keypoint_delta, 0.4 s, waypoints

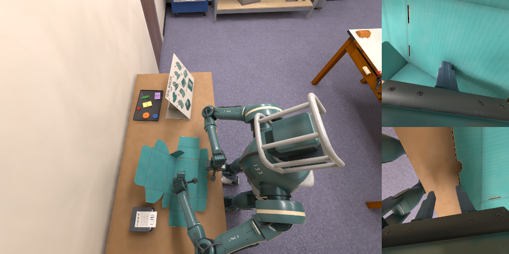R 111 1080 261, -4 100 -1, -100 -4 7, 44. L -93 1119 231, -4 87 48, -7 48 -87, 0. Base. Camera 1135, -3 88 47, 100 3 0

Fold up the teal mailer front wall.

R523487498445507504442473505 L503512501503501497503501498 B500500500
